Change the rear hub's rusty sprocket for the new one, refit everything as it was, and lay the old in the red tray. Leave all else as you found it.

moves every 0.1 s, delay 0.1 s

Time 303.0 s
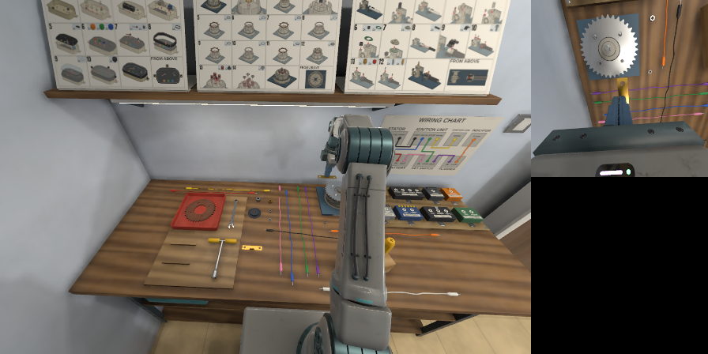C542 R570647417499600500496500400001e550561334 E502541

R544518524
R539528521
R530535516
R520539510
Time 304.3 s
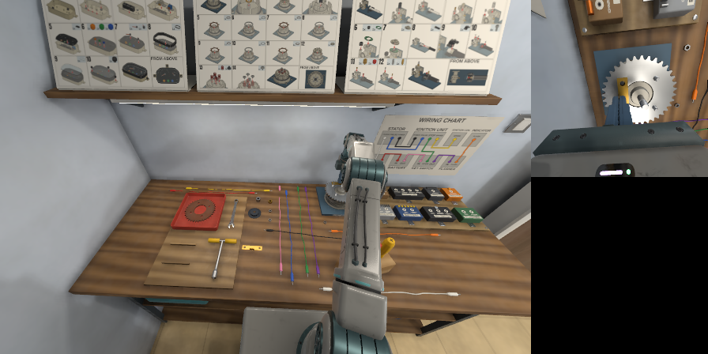C542 R592669429500600500496500400001e565590348 E502541

R500506500
R500504500
hold
hold
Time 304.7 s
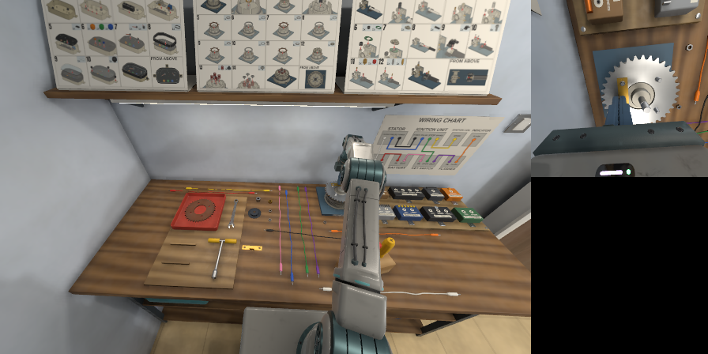C542 R591672429500600500496500400001e565591348 E502541

hold
R500503500
R500506500
R500506500
R500504500
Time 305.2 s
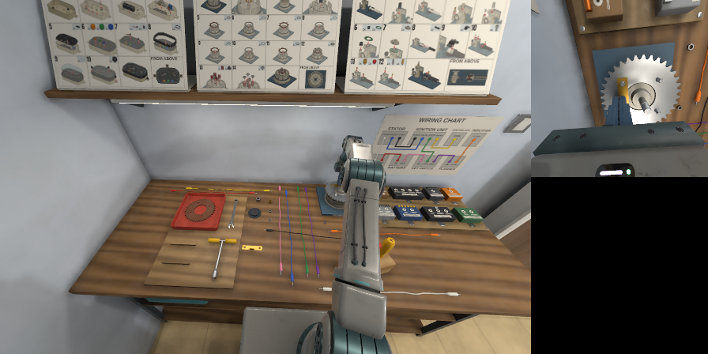C542 R591673429500600500496500400001e565591349 E502541

R500503500
hold
R500501500
hold
R500501500500500500513
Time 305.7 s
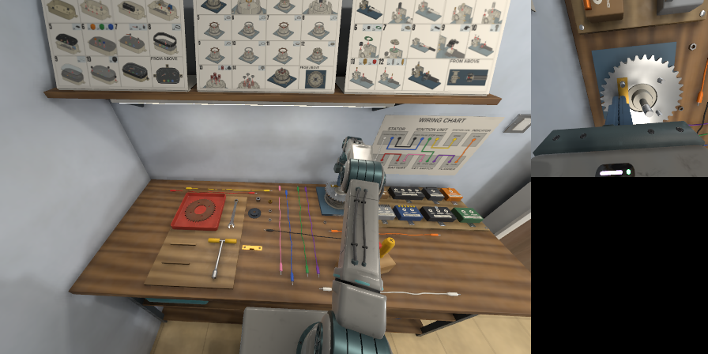C542 R591674429500600500496500400001e565592349 E502541

hold
hold
hold
R500498500
R500492500
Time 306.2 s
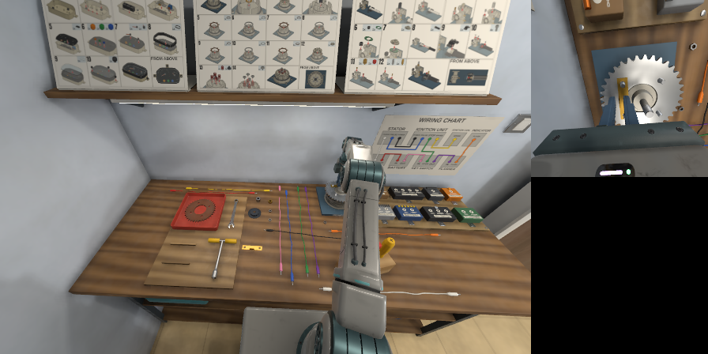C542 R591674429500600500496500400013e565592349 E502541

R499483499500500500503
R496470498
R492460497
R483456493e485470490
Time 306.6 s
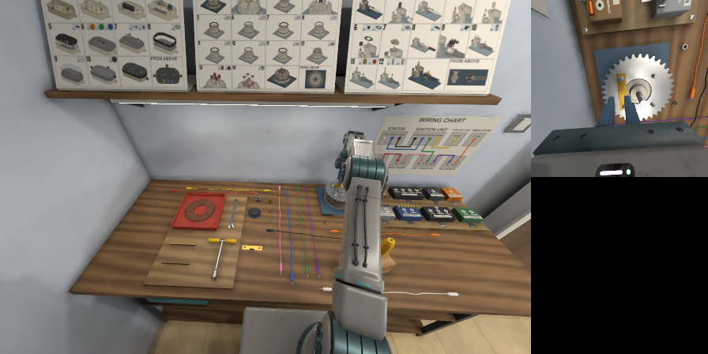C542 R590665429500600500496500400016e564588347 E502541

R473458489
R463464485
R457472482
R454481479
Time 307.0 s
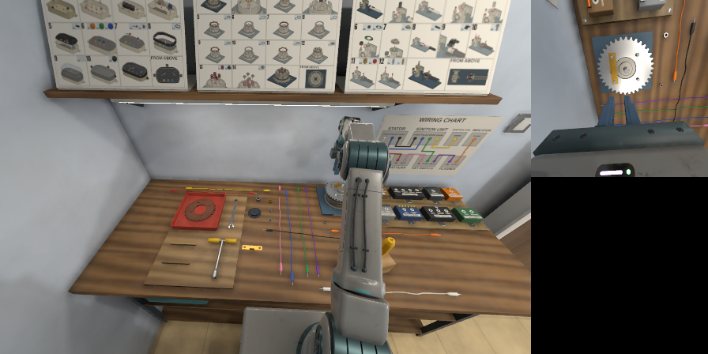C542 R578648424500600500496500400016e557573342 E502541

R452488477
R451494475
R451498474
R452503473
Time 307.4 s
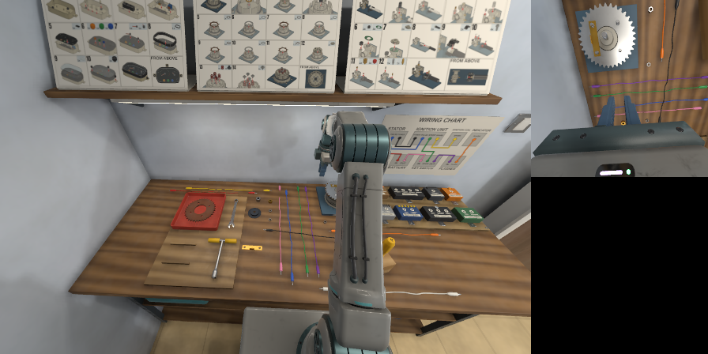C542 R557644413500600500496500400016e546558332 E502541

R453505472
R454508471
R455510470
R456512469
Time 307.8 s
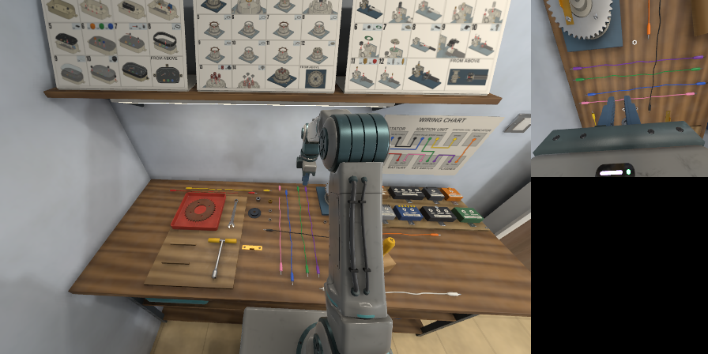C542 R537647401500600500495500400016e537549323 E502541

R457514469
R458516468e480491486
R459518468
R460520467
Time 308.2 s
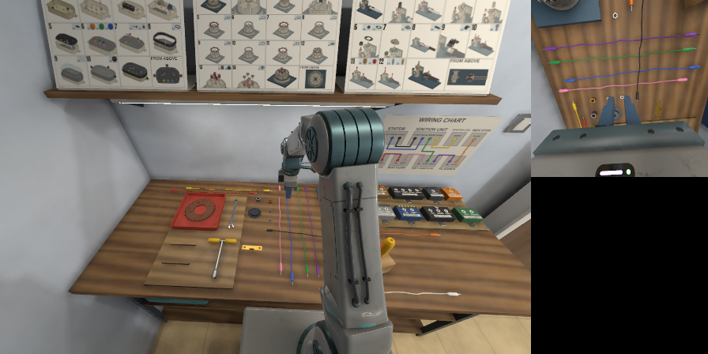C542 R519653387500600500495500400016e529544316 E502541

R462521467
R464523467
R465525466
R466527466
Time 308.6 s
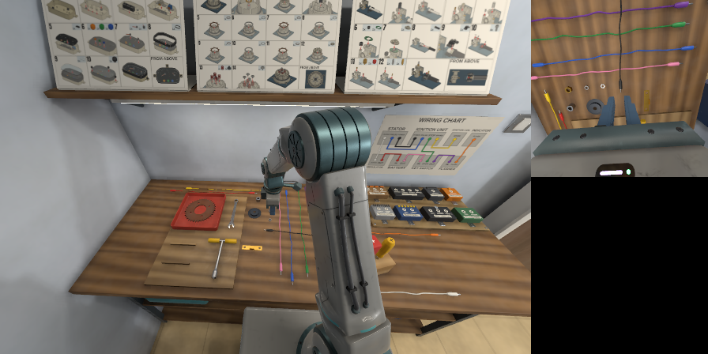C542 R503663373500600500495500400016e522543312 E502541

R467529467
R469532468
R472534469
R478535474
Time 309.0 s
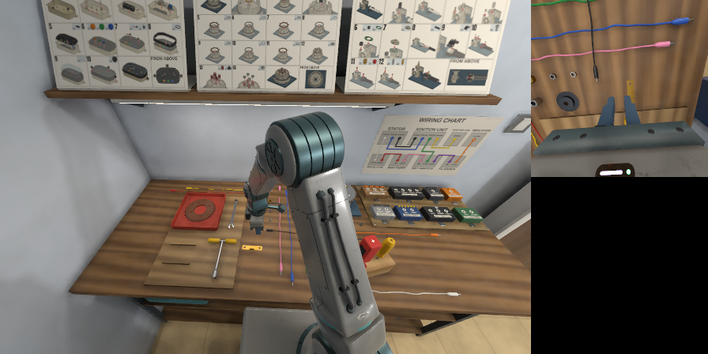C542 R490676358500600500495500400016e513545312 E502541

R484533481
R491526489
R496517495
R499509498
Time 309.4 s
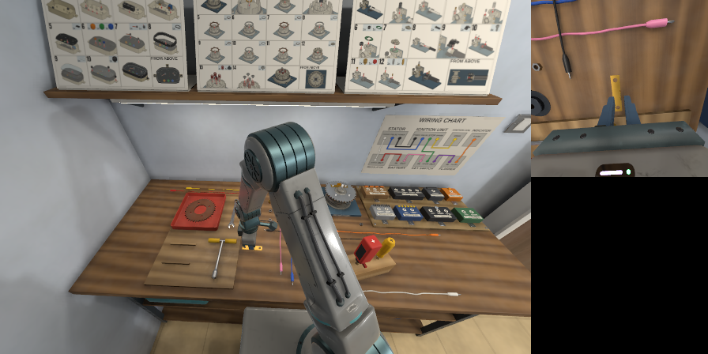C542 R484689351500600500495500400016e505551316 E502541

hold
R500500500
hold
R500500500
R500505500
R501510500
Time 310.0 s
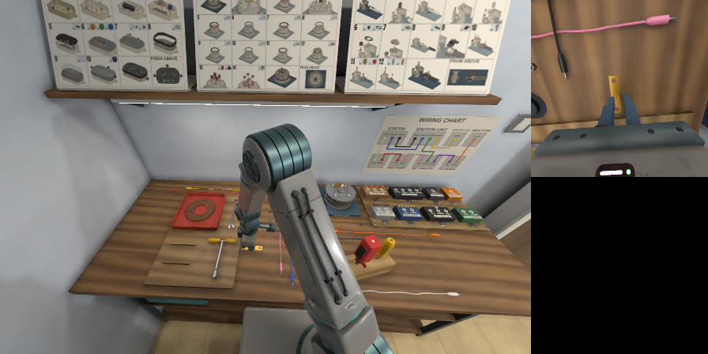C542 R484690351500600500495500400016e504553317 E502541

R501511500
R500509500
R500506499
hold
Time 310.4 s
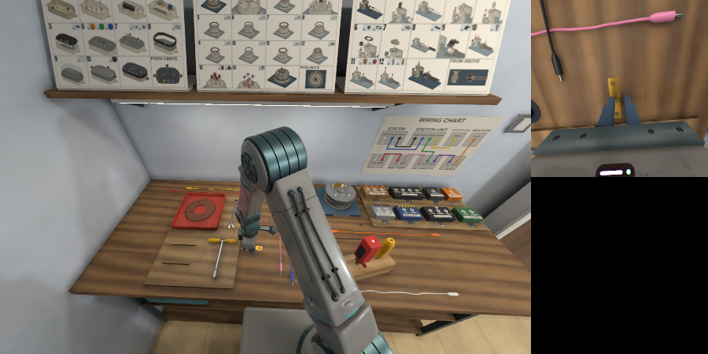C542 R484694351500600500495500400016e503555320 E502541

R500500500
R500499500501500500483
hold
R500500500500500500500
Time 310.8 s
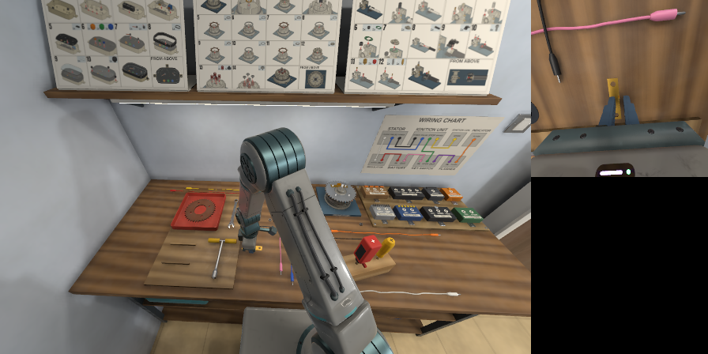C542 R484695351500600500495500400001e502556320 E502541

hold
R501499500
R501492500
R502483502
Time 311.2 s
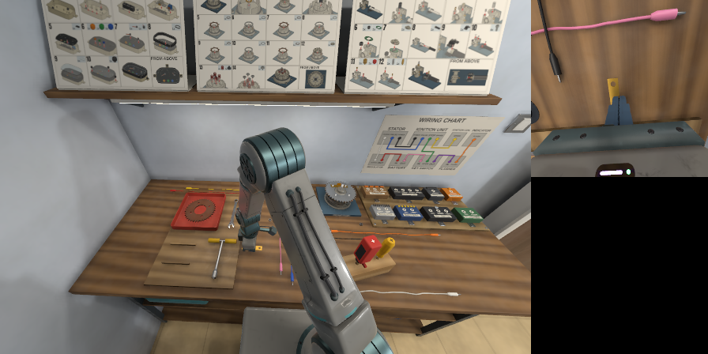C542 R484695351500600500495500400001e502556320 E502541

R507473507e512484486
R514466512e518481484
R521463519e524481487
R527463524e526483490
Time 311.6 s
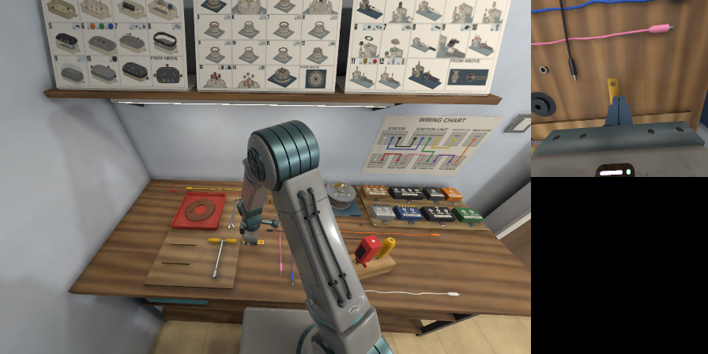C542 R487684353500600500495500400001e508549314 E502541

R532465527e526487492
R534468528e524490495
R536470528
R538473528
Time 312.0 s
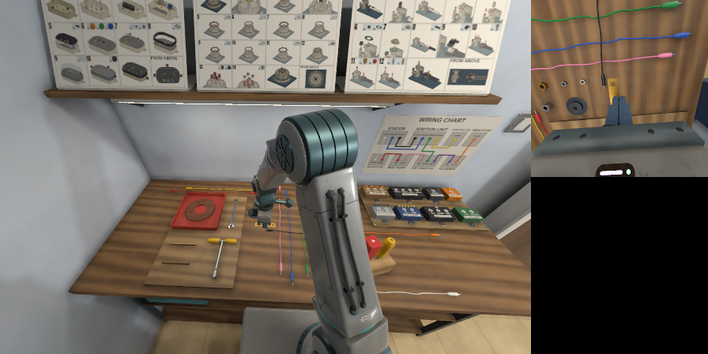C542 R498671363500600500495500400001e519543311 E502541

R540475528
R541477528
R542479527
R544481526
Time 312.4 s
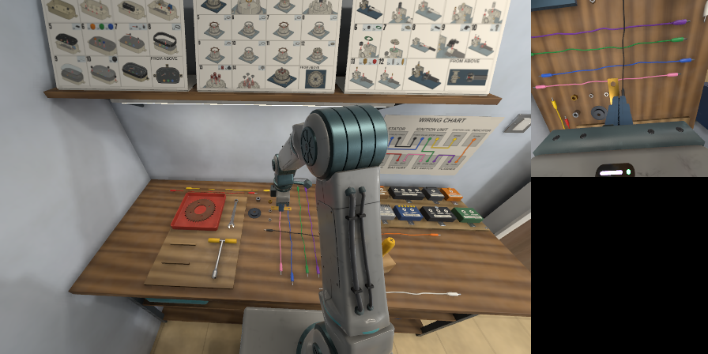C542 R514659375500600500495500400001e528541311 E502541

R545483526
R546485525
R547487524
R548489523
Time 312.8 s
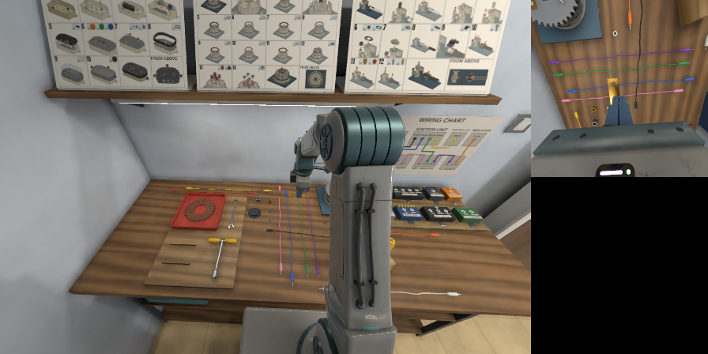C542 R532651387500600500496500400001e535543315 E502541

R550491522
R550494520e517513516
R551498519500500500500
R551502518
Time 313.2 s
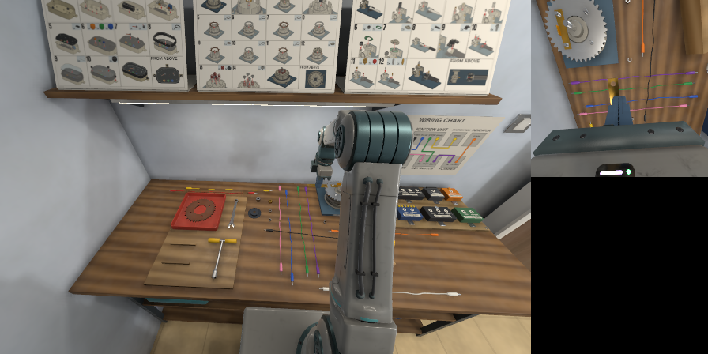C542 R553647397500600500496500400001e544547321 E502541

R551508517
R549514515
R544523512
R539531509
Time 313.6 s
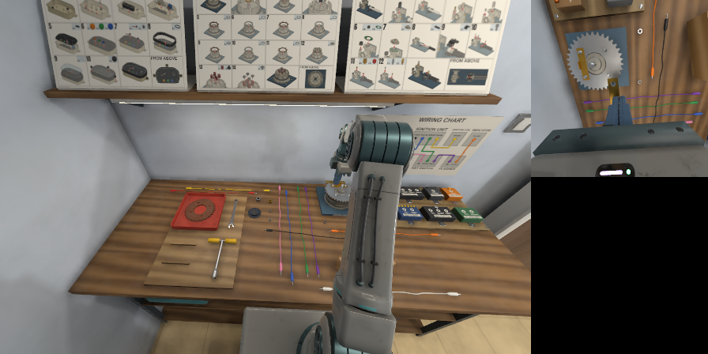C542 R577649406500600500496500400001e554556329 E502541

R528536506
R516536504
R507529502
R502519501
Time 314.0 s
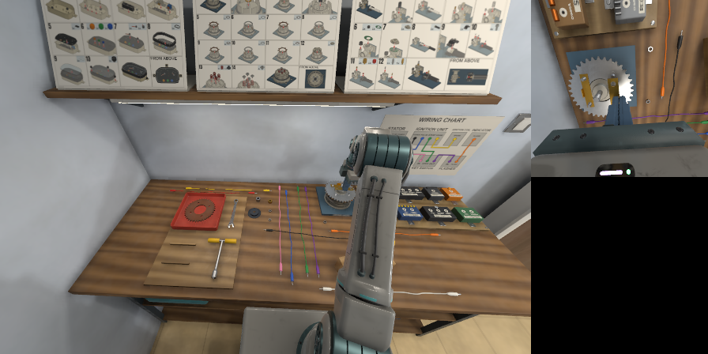C542 R589662409499600500496500400001e561566335 E502541

R501508500
R500502500
hold
hold
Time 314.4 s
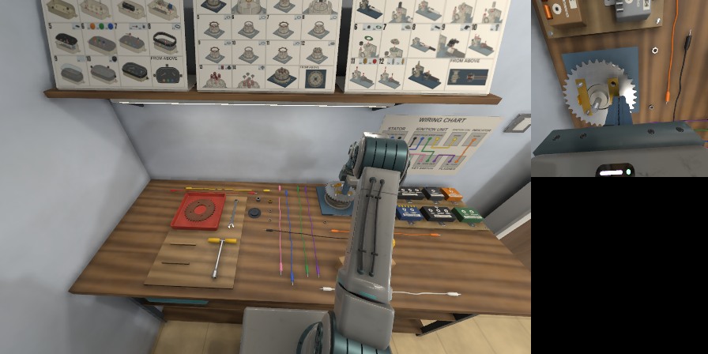C542 R591669409500600500496500400001e562568337 E502541

R500501500
R499503500
R499506500
R500507500
hold
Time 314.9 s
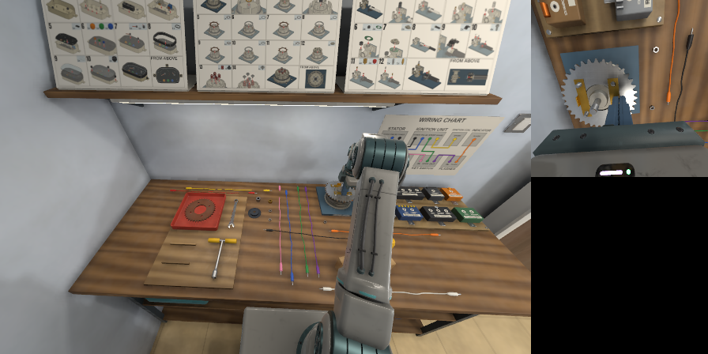C542 R590670409500600500496500400001e562569337 E502541

R500501500
hold
hold
R500503500
R500506500
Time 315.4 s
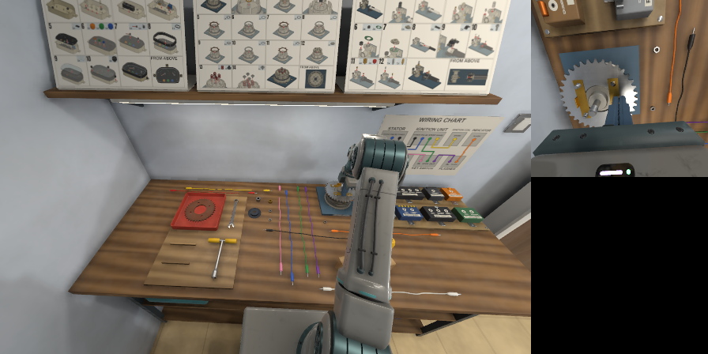C542 R590671409500600500496500400001e563569338 E502541

R500507500
R500505500
hold
hold
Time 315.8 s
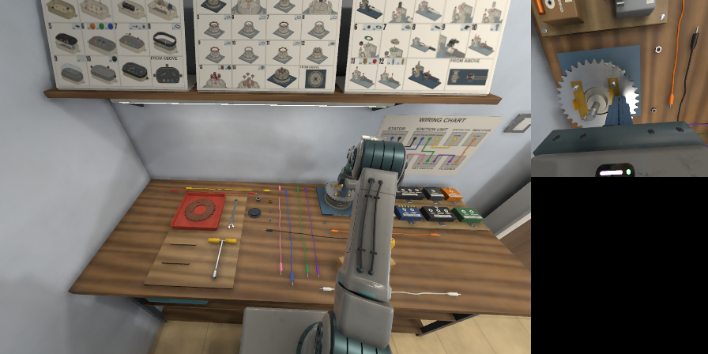C542 R590674409500600500495500400001e563570339 E502541

R500502500500500500513
hold
hold
R500500499
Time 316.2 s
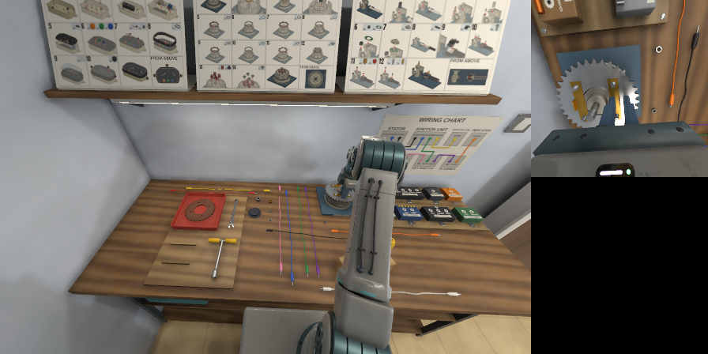C542 R590674409500600500495500400013e563570339 E502541

R500496499
R500489500
R499479500500500500512
R496468499500501500500
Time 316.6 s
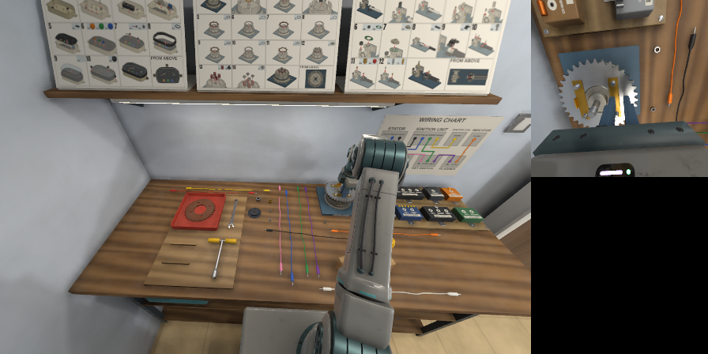C542 R590671409500600500495500400013e563569338 E502541

R489462498500502500500e487481490
R481460497500503500500
R471466495500505500500
R462474493500506500500
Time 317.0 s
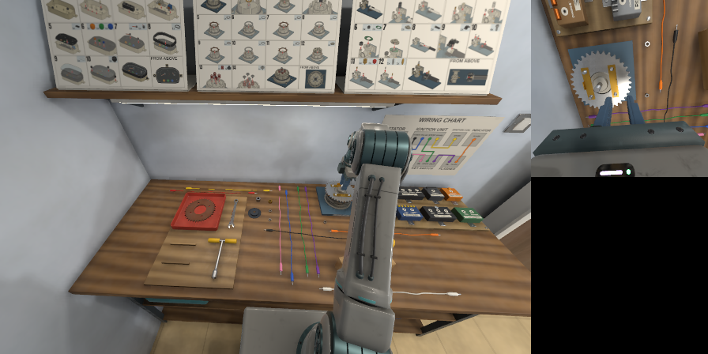C542 R585655408500600501492501400025e558562333 E502541

R455484491499507500500
R451493491499508500500
R450502490500509500500
R450508490500510500500
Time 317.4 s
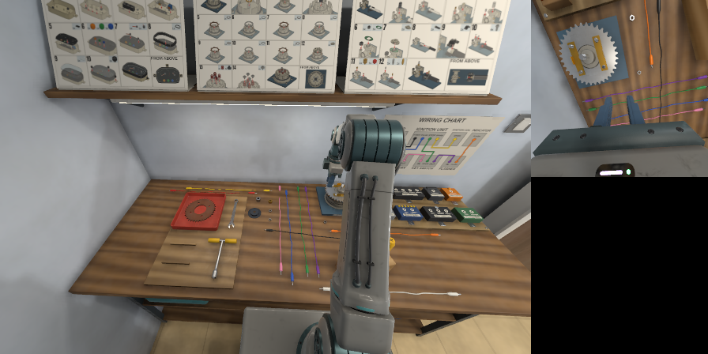C542 R565650404500600500481500402025e548553327 E502541

R451512490500510500500
R452515490500510500500
R453518489500510501500
R454521489500510501500e474502501
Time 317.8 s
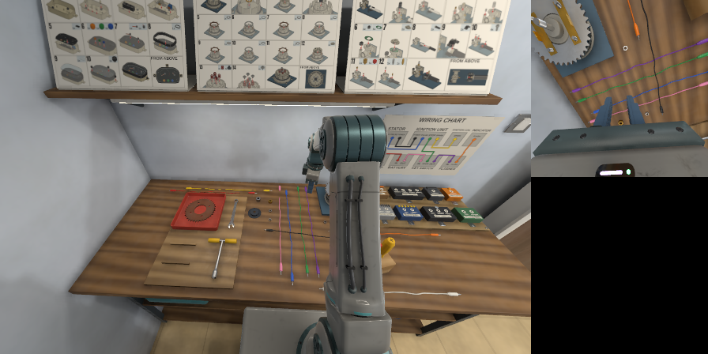C542 R544655399500600500466501406025e538550325 E502541

R455524490500510500500
R455526490500510500500
R458527490500509500500
R460529490500509500500
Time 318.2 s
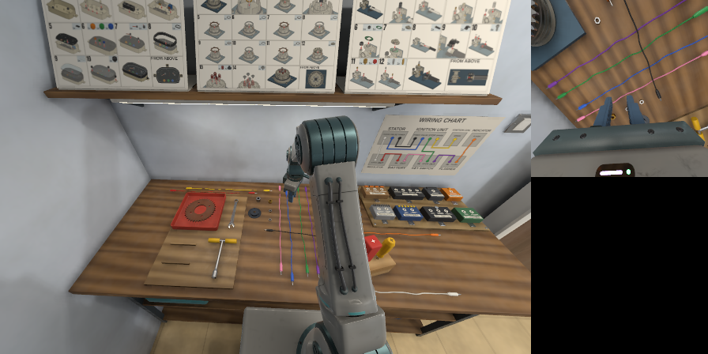C542 R525666395500600500453500412025e527552325 E502541

R461532490500508500500
R462534490500507500500
R468534492500506501500
R476533494500505501500
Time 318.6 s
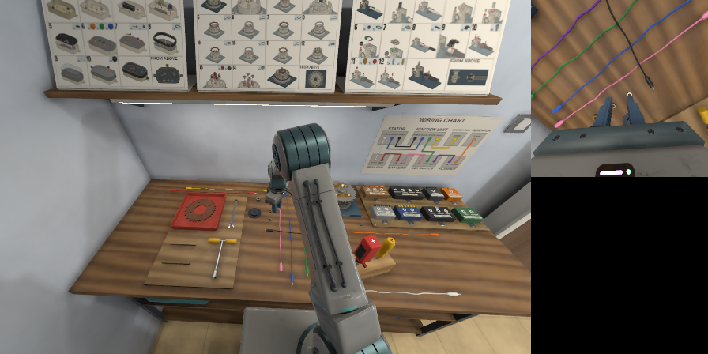C542 R511678391501600500444500417025e516557328 E502541

R485528496500504500500
R492520498500503500500
R497511499
hold
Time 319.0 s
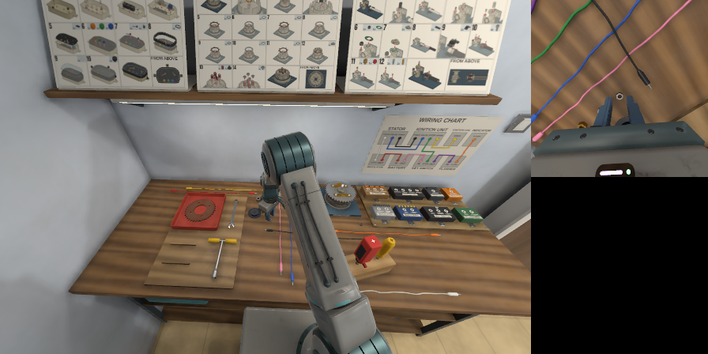C542 R503690389500600500438500421025e511564332 E502541

R500501500
hold
R500500500
R500502500
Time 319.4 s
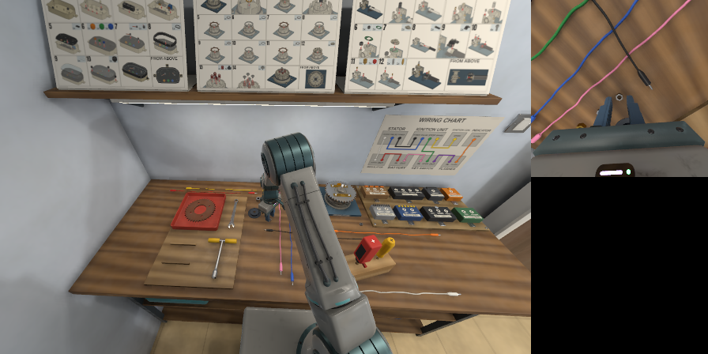C542 R503691389500600500438500421025e511565333 E502541

R501506499500501500500
R501509499
R500510499
R500507500
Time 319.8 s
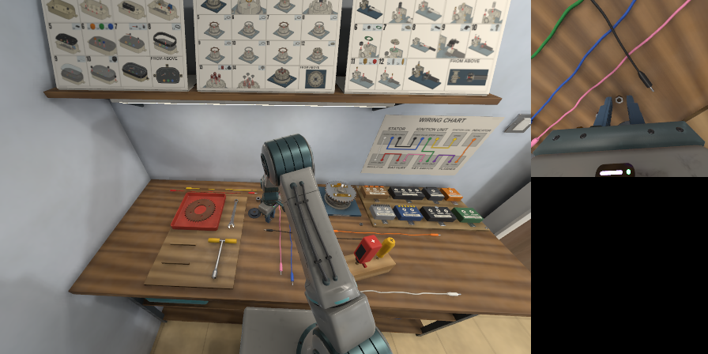C542 R503693388500600500437500422025e511566334 E502541

hold
R501500500500500500474
hold
R500500500
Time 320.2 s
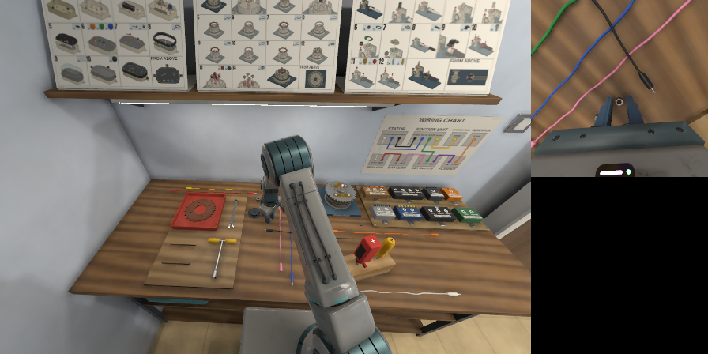C542 R503695388500600500437500422012e511567335 E502541

hold
R500496500
R501489500
R506479502500498500500
R513471506500494500500
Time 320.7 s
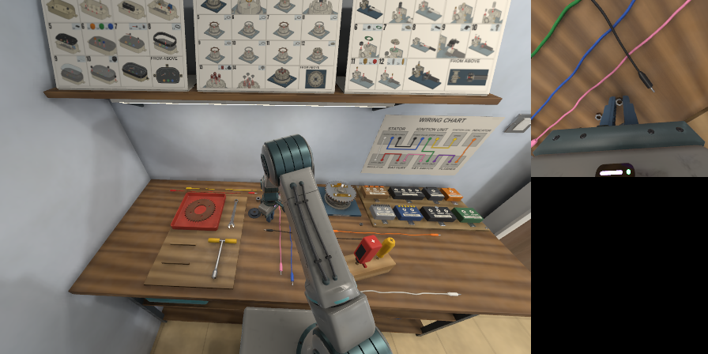C542 R503693388500600500437500422012e511566334 E502541

R522468511500490500500e516484492
R532468515500486500500e521487495
R539471518500482500500
R542475520500479500500
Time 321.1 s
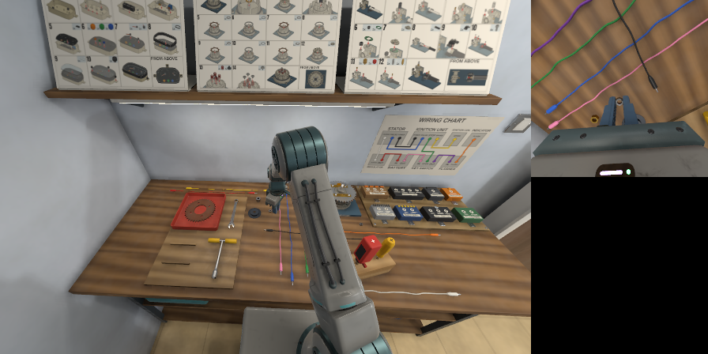C542 R512680393500600500449500414012e518559331 E502541

R544480521500477500500
R545482521500474500500
R546484522500472500500
R547486522500471500500
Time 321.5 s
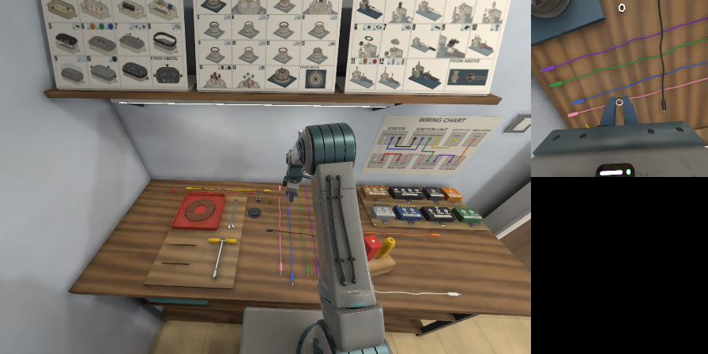C542 R530671402500600500481500402012e532558332 E502541

R547489522500471500500
R547491522500471500500
R547492522500471500500
R548494522500472500500
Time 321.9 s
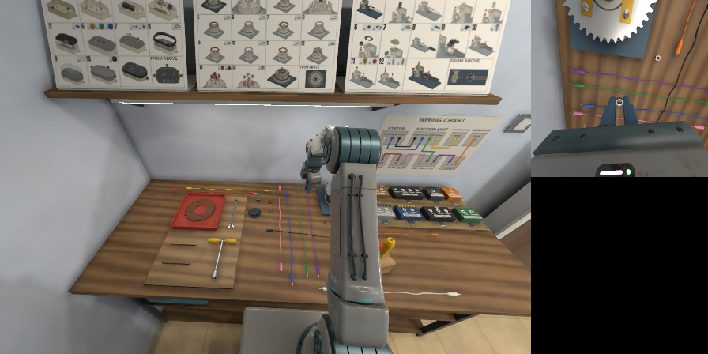C542 R548666410500600500519500402012e546562336 E502541

R548497522500474500500
R548500522500477500500
R544504521501480500500
R538509518501482500500
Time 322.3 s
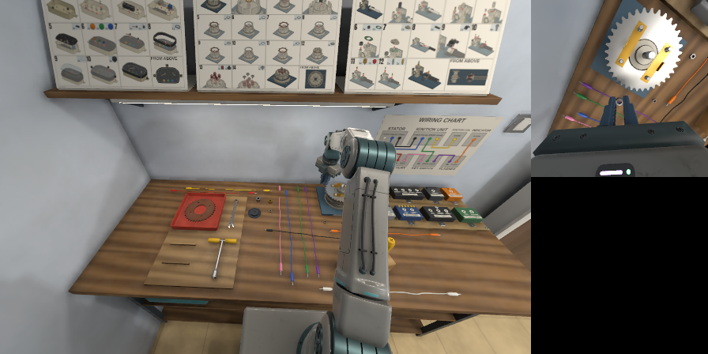C542 R571664421500600499559500419012e559572341 E502541

R527512513500486500500
R516513507500491500500
R506510503501495500500
hold
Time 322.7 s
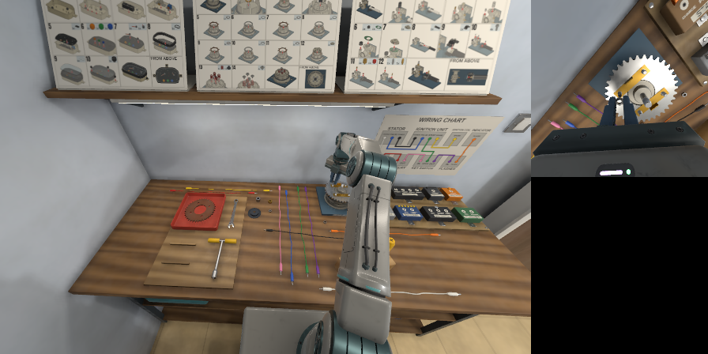C542 R583669427500600499575500433012e566584345 E502541

hold
hold
hold
R500502500
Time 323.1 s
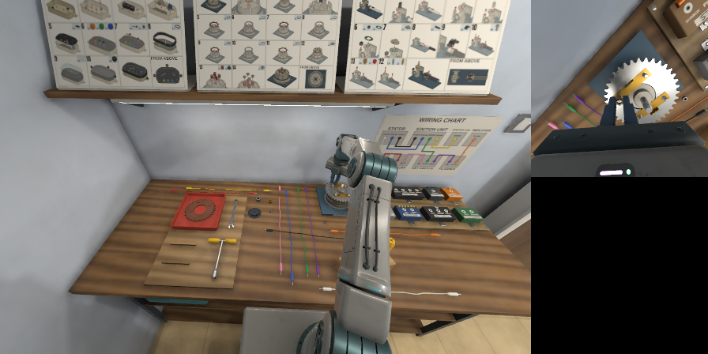C542 R583670428500600500576501435012e567584345 E502541

R500503500
R500505500
R500506500
R500505500
